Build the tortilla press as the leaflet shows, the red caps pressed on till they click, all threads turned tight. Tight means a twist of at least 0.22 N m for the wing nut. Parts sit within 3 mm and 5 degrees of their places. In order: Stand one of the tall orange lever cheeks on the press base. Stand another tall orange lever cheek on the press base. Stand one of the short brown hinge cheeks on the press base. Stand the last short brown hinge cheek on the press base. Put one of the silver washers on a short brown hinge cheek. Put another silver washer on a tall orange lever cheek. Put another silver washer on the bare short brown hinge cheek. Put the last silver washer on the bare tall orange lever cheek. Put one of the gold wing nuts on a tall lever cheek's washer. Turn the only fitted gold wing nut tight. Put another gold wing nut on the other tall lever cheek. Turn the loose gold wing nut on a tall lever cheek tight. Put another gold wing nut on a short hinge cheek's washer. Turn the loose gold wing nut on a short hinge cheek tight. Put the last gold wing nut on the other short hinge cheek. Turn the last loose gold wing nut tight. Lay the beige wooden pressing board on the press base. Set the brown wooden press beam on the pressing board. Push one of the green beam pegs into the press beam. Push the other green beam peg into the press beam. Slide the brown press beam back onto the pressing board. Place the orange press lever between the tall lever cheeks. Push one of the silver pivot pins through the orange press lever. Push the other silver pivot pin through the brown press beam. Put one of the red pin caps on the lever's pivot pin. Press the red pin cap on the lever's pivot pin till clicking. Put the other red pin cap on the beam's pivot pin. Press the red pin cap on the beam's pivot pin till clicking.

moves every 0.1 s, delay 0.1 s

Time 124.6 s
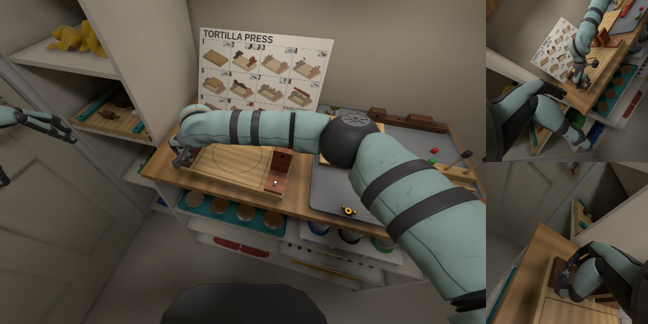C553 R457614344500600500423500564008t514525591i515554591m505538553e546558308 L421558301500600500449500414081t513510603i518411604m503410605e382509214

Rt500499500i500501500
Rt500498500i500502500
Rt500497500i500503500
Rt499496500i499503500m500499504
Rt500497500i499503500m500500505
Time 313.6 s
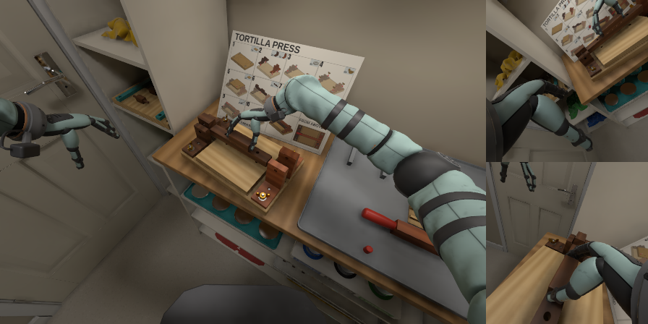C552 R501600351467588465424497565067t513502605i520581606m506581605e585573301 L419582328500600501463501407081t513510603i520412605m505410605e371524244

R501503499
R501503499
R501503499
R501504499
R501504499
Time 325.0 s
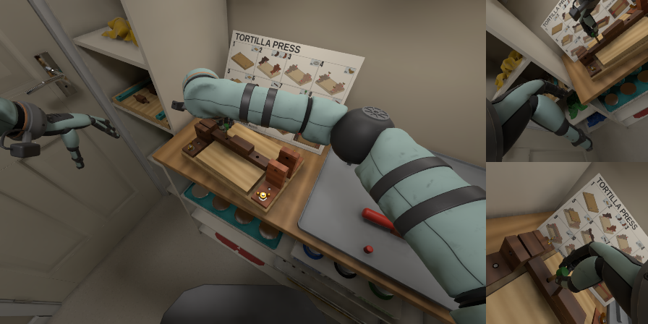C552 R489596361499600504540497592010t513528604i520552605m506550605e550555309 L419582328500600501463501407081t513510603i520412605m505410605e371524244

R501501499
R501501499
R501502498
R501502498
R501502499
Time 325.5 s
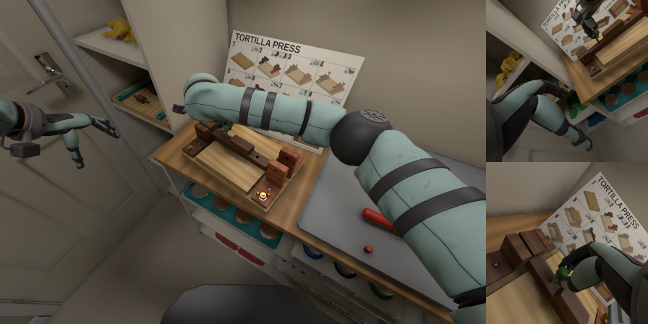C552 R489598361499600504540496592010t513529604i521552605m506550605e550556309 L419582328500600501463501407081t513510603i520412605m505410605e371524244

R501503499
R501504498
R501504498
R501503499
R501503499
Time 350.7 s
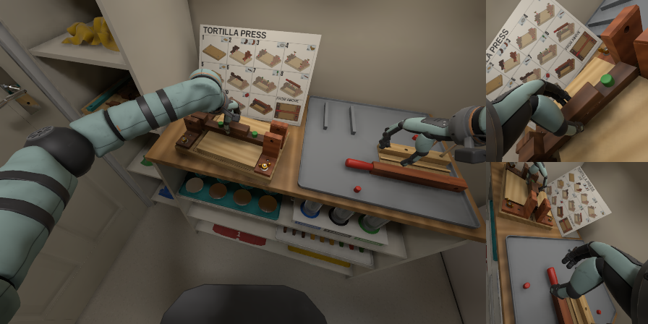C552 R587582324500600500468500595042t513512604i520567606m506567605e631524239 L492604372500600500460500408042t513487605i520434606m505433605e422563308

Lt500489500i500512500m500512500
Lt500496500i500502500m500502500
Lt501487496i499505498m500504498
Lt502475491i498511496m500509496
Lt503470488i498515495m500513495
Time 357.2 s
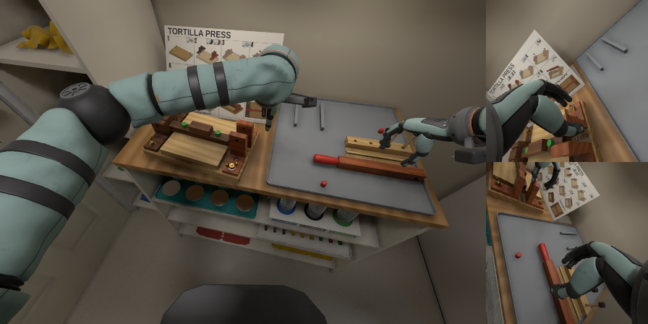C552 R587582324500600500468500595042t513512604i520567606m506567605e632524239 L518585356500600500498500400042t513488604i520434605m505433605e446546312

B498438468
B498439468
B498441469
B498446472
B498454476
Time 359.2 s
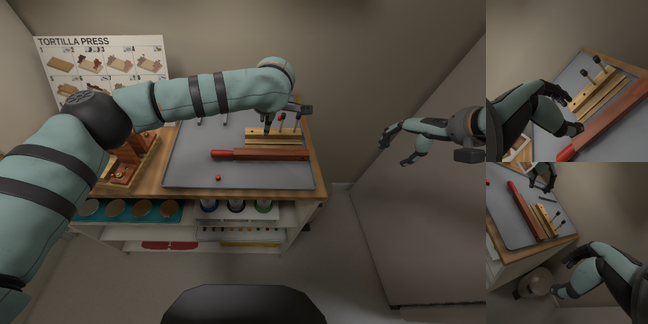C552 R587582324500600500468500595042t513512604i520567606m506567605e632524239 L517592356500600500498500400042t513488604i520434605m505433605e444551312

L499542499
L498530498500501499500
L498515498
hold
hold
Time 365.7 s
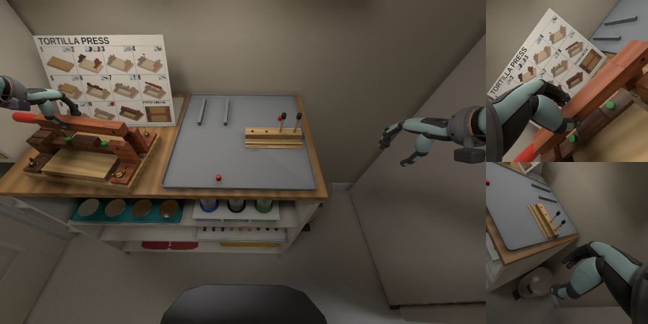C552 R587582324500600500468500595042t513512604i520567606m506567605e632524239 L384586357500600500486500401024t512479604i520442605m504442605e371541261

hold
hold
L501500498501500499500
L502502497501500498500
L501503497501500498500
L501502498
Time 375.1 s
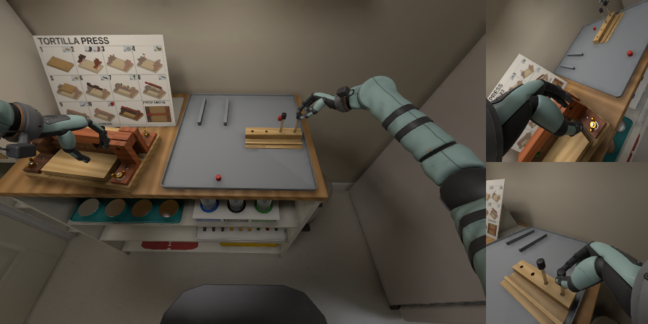C552 R549600380431571487484503599003t513529604i513552605m505537559e602573292 L417582327500600500464500407038t513486604i520436605m505435605e371524243

hold
R501493499
R500480500m500500498
R498472493499497497500
R494473479495489491500
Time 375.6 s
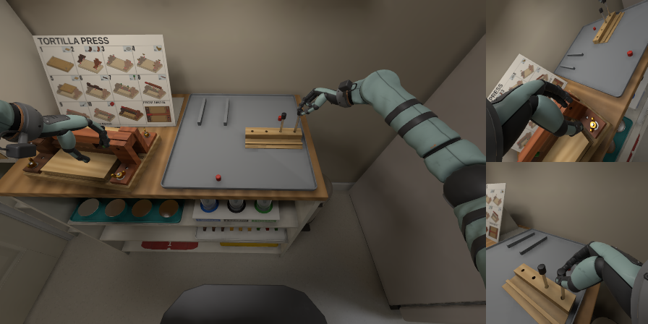C552 R549595380432572486484503599003t512529604i513552605m505537556e603571292 L417582327500600500464500407038t513486604i520436605m505435605e371524243

R490479466492482485500t502515495m500500498
R488488457492477480500
R487494452492474477500
R486496450492474476500m500501499
R486497450494474476500
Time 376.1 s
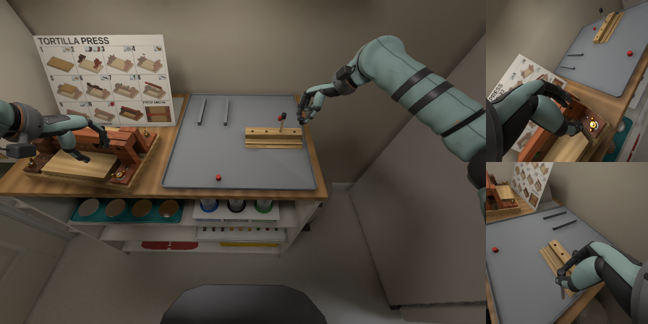C552 R544588358471585456453527584003t512529604i513552605m505537554e604559295 L417582327500600500464500407038t513486604i520436605m505435605e371524243

R485497449495473476500
R485497448497473475500
R485498447499473474500
R485498447500474475500
R485498447501474475500
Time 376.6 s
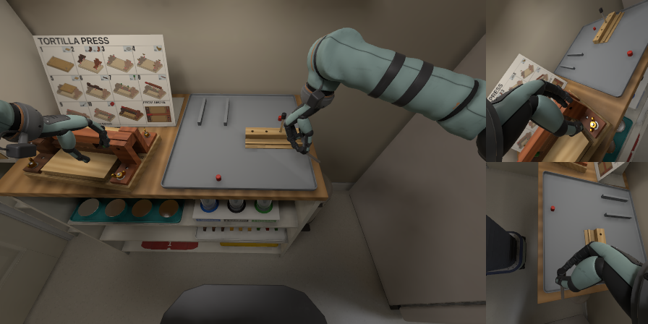C552 R537587330536581454439558554003t512529604i513552605m505538553e600546299 L417582327500600500464500407038t513486604i520436605m505435605e371524243

R486499446503474475500
R486500445505474476500
R487500444506474476500
R487499444508475477500e440470510
R489499450509477480500
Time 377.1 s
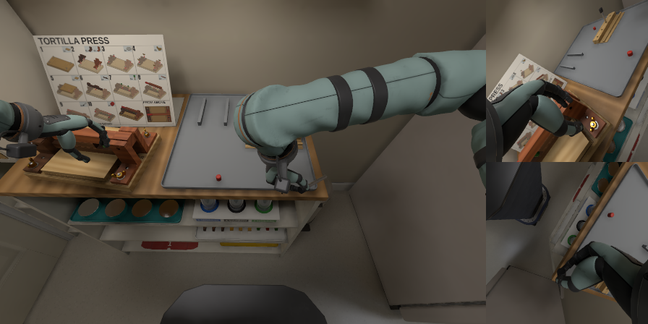C552 R531587302583555491451580533003t512529604i513552605m505538553e581530306 L417582327500600499464500407038t513486604i520436605m505435605e371524243

R493500459507482484500
R497500472505488489500
R499500487502494495500
R501499496500499499500
hold
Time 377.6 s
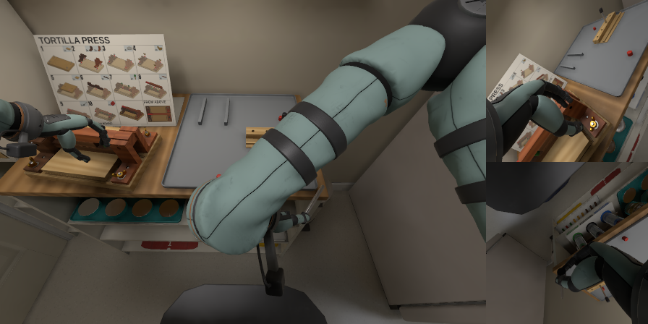C552 R528587288592535518461587531003t512529604i513552605m505538553e555519306 L417582327500600500464500407038t513486604i520436605m505435605e372524244

hold
hold
R500499499
B503504505
L501498499 B507513513
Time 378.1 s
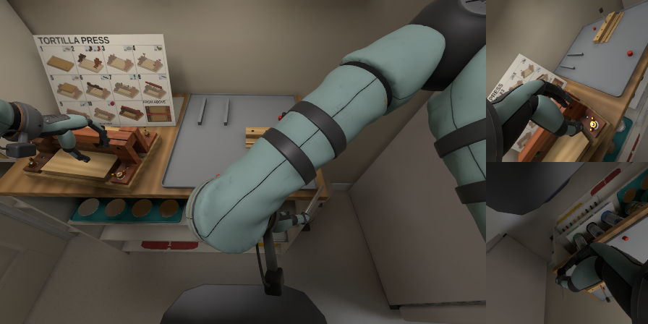C552 R528587288592535518461587531003t512529604i513552605m505538553e555519306 L417582327500600500464500407038t513486604i520436605m505435605e371524244

B513522523
B518531533
B522539541
B525546548
B528551553
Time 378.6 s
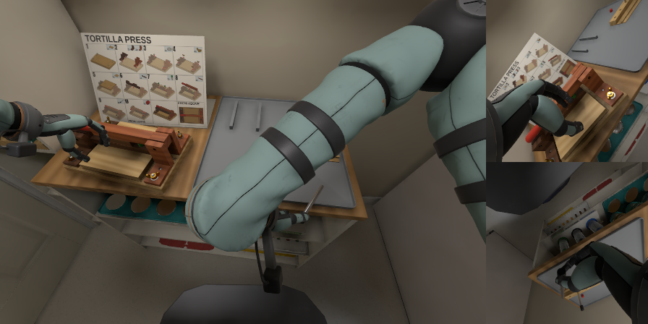C552 R527587288592535518461587531003t512529604i513552605m505538553e558519303 L417582327500600499464500407038t513486604i520436605m505435605e373524244

B529555557
B530557559
B530557560
B530555558
B528552554
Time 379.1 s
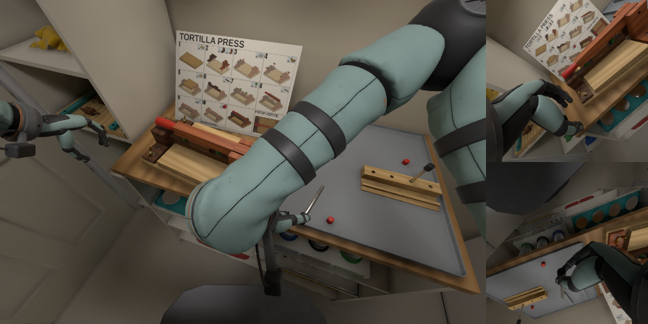C552 R528587287592535518461587531003t512529604i513552605m505538553e560519302 L417582327501600499464500407038t513486604i520436605m505435605e375523244

B525547549
B522540542
B518532534
B514524525
B508514515
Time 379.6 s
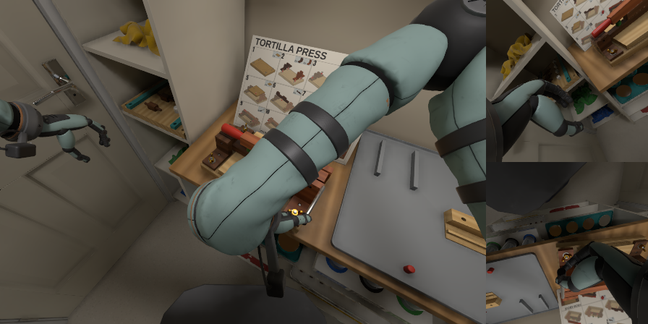C552 R529586287592535518461587531003t512529604i513552605m505538553e559519304 L418582326501600500464500407038t513486604i520436605m505435605e374523243

B503505506
hold
hold
hold
hold
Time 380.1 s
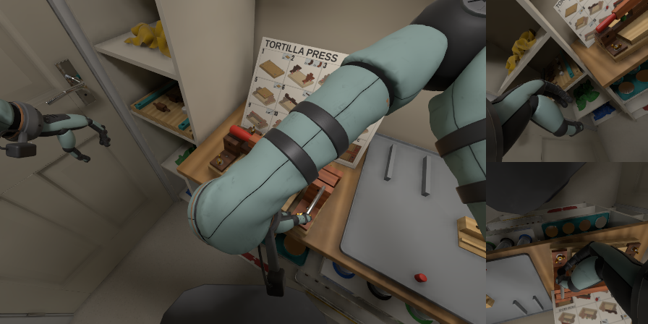C552 R528587287592535518461587531003t512529604i513552605m505538553e554519306 L417581327500600500464500407038t513486604i520436605m505435605e371524244

hold
hold
hold
R502501498
R502511499
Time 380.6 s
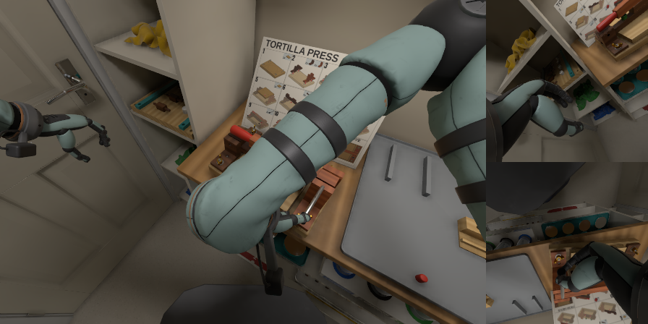C552 R528587287592535518461587531003t512529604i513552605m505538553e555519306 L417582327500600500464500407038t513486604i520436605m505435605e371524243

R502521500
R502523500500501501500
R502521500e502522506
R502512499e502515504
R502503498
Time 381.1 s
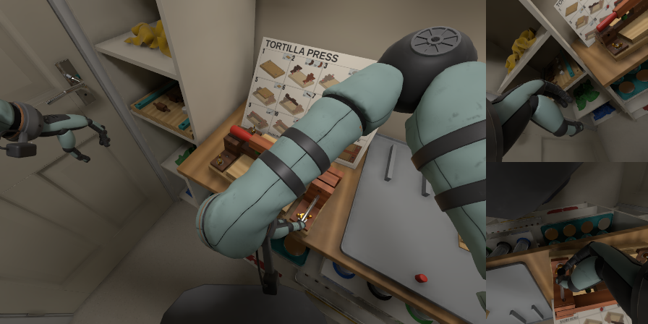C552 R529598288592536516461587531003t512529604i513552605m505538553e554528308 L417582327500600500464500407038t513486604i520436605m505435605e371524243

hold
hold
R502498503501499500500
R504498506501499499500
R504499504501499499500
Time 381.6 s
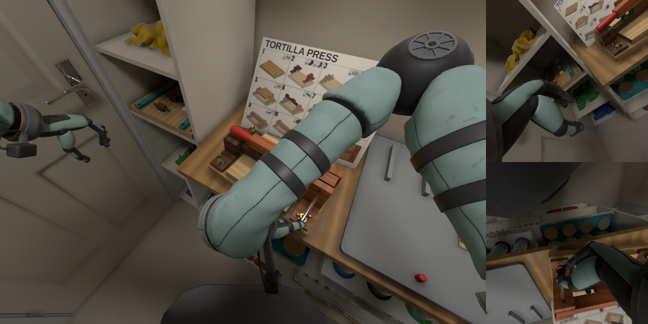C552 R529598289592535518461586532003t512529604i513552605m505538553e554529309 L417582327500600500464500407038t513486604i520436605m505435605e371524243

R502499500
hold
hold
R501498499499500501500
R501499500498501501500
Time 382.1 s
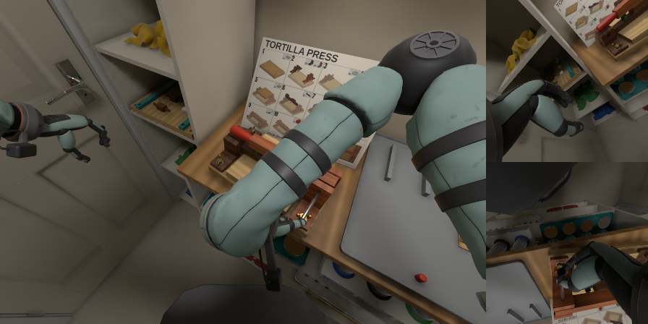C552 R530598290592535518461586532003t512529604i513552605m505538553e555529309 L417582327500600500464500407038t513486604i520436605m505435605e371524243

R501499499499501501500
hold
hold
hold
R499499497
R498499495501500499500
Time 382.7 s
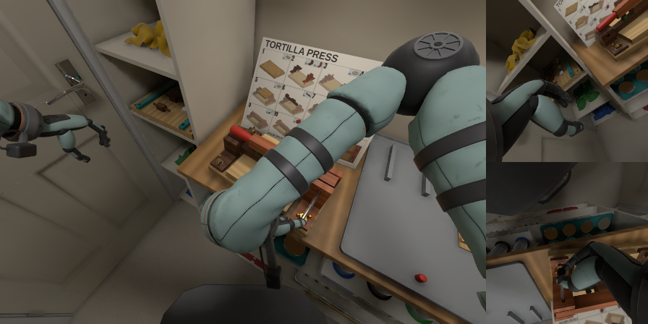C552 R530598290592536517460586531003t512529604i513552605m505538553e556530309 L417582327500600500464500407038t513486604i520436605m505435605e371524243

R499499496502500498500
R501499499503499498500t503515495
R503499502503499498500
R504499503502500499500
hold
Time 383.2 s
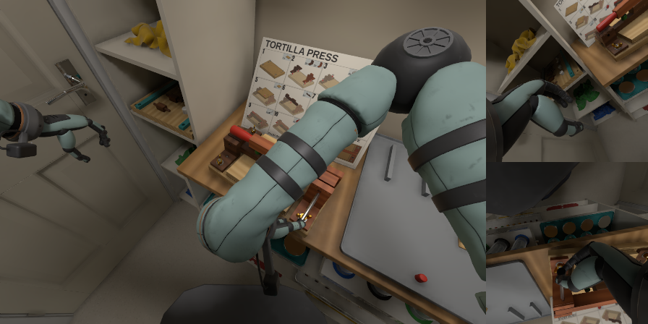C552 R529598289593532519463587533003t513529604i513552605m505538553e552528308 L417582327500600500464500407038t513486604i520436605m505435605e371524243

Rt502512496i502488496
Rt501507498i501493498
Rt501505498i501495499
Rt500506498
R499498497500499500500
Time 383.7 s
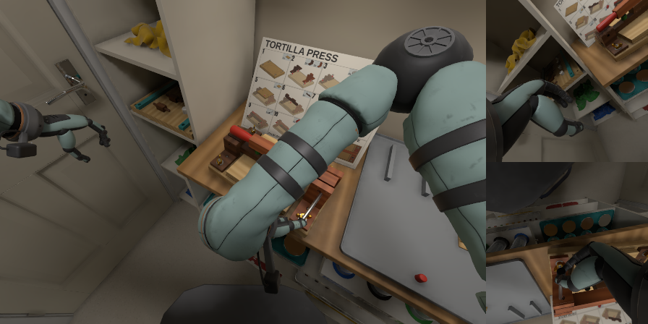C552 R530598290593532519463586534004t514528604i513552605m505538553e553528308 L417582327500600500464500407038t513486604i520436605m505435605e371524243

R499498496499498501500
R501498499499498501500
R504499502500498500500
R503499502500498500500
hold
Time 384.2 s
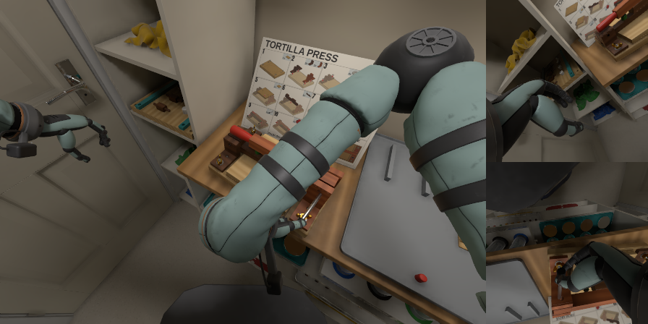C552 R530598290592533522461586532004t514528604i513553605m505538553e553528308 L417582327500600500464500407038t513486604i520436605m505435605e371524243

R501498499
hold
hold
R501499499501498500500
R501500498501496499500e498505501
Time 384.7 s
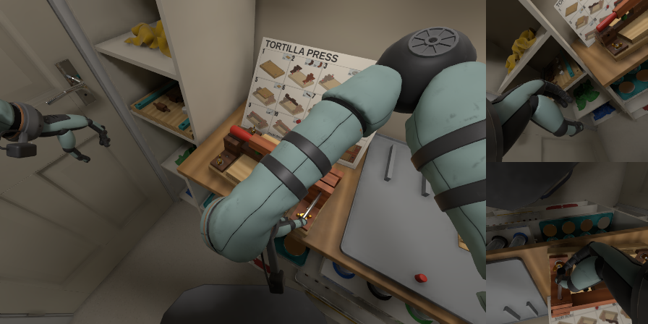C552 R530598290592533522461587532004t514528604i513553605m505538553e554528308 L417582327500600500464500407038t513486604i520436605m505435605e371524243

hold
Rt500505498i501493498
hold
hold
hold
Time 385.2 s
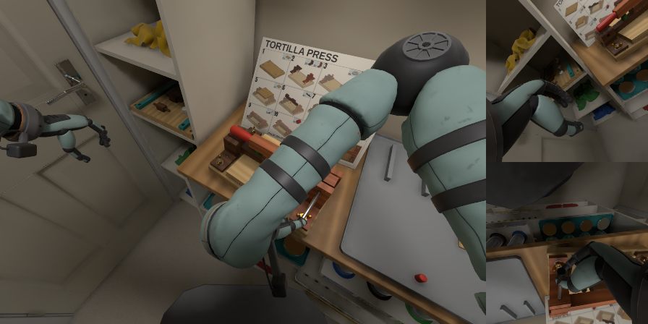C552 R530598290591532526461587531004t513528604i513552605m505538553e553529309 L417582327500600500464500407038t513486604i520436605m505435605e371524243

hold
R502499500501500500500
R503499502
R503499503
R504499503
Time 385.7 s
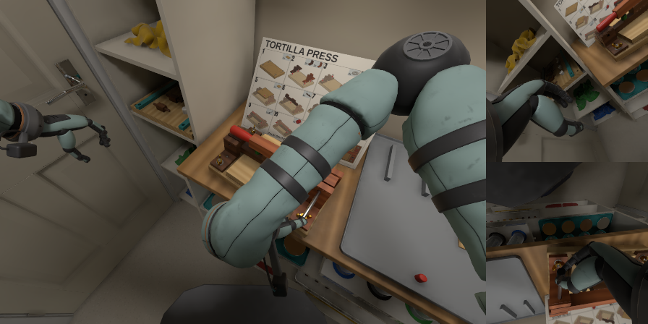C552 R530598291591532526461586532004t513528604i513552605m505538553e554529309 L417582327500600500464500407038t513486604i520436605m505435605e371524243

R505499503
R504499503
R504499503
R504499503
R504499503
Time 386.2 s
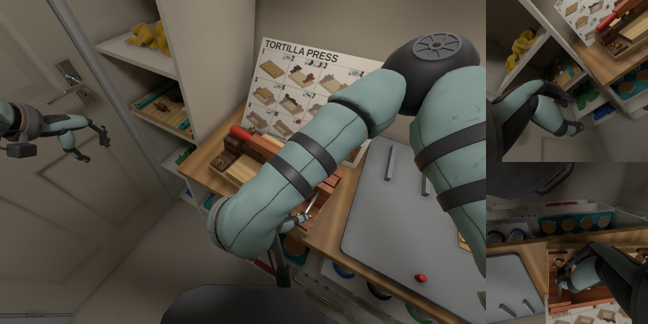C552 R532598293591532526461586532004t513528604i513552605m505538553e557530309 L417582327500600500464500407038t513486604i520436605m505435605e371524243

R504498503
R505498503t499506499
R505499503
R504499503
R504499503
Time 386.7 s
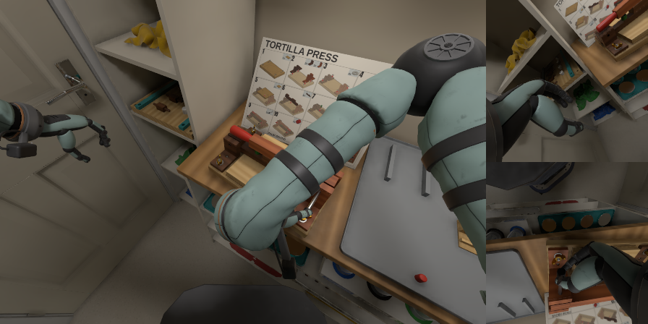C552 R534598295591532526461586532004t513528604i513552605m505538553e560530309 L417582327500600500464500407038t513486604i520436605m505435605e371524243

R504499503
R504499503
R504498503
R504498503
R504499503
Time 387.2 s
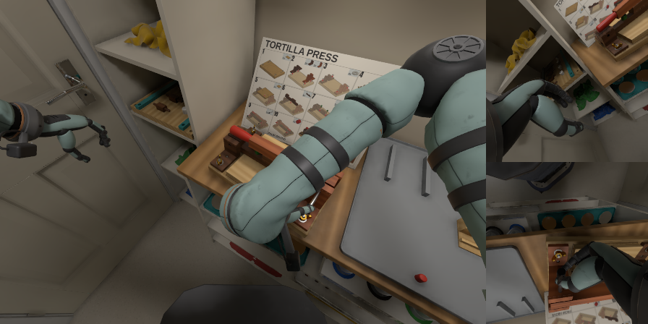C552 R536598298591532526461586532004t513528604i513552605m505538553e563530309 L417582327500600500464500407038t513486604i520436605m505435605e371524243

R504499503
R504499503
R504499503
R505499504
R505498504
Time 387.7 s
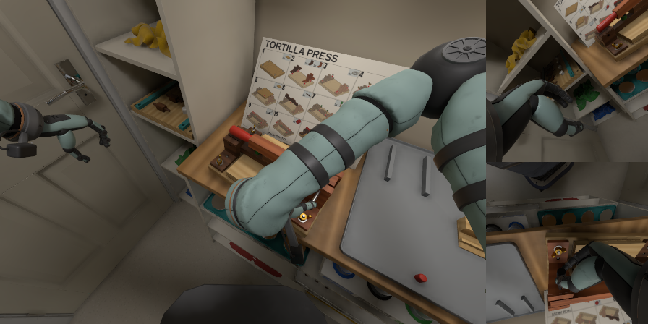C552 R537598300591532526461586532004t513528604i513552605m505538553e566531309 L417582327500600500464500407038t513486604i520436605m505435605e371524243

R504498503e507506500
R504499502
R504499503
R504499503
R504499503500499500500
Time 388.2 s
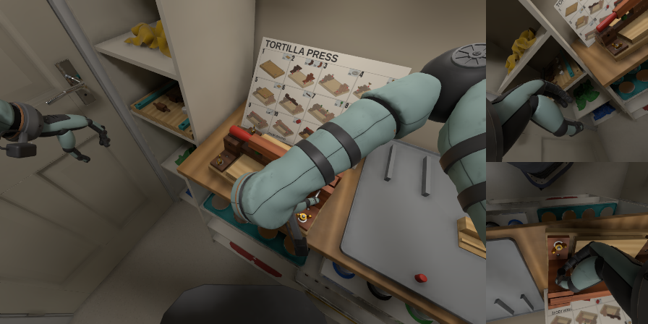C552 R539598302591532526461586532004t513528604i513552605m505538553e570533309 L417582327500600500464500407038t513486604i520436605m505435605e371524243

R504499503
R505499503
R505498503
R504498503
R504499504
